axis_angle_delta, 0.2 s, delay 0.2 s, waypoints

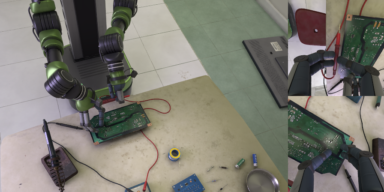R 754 -164 41, 58 13 -80, 54 -81 25, 22, tips 0 -20 145, 12 19 147, -12 19 147. L 665 -56 41, 21 -10 -97, 98 1 21, 3, tips 0 10 128, 12 -10 130, -12 -10 130. Camera 1222 -239 971, -48 27 -84, 37 92 8

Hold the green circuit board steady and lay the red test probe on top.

right position: -0.1 0.0 -0.7; rotation: -0.88 0.47 -0.08 0.6; gripper: 3.0; thumb: 0.0 -0.9 0.2; index: 0.0 0.0 0.0; middle: 0.0 0.0 0.0
left position: 0.2 -0.1 0.0; rotation: -0.51 -0.86 0.02 0.6; gripper: 0.0; thumb: 0.0 -0.3 -0.1; index: 0.0 0.2 -0.1; middle: 0.0 0.3 -0.2
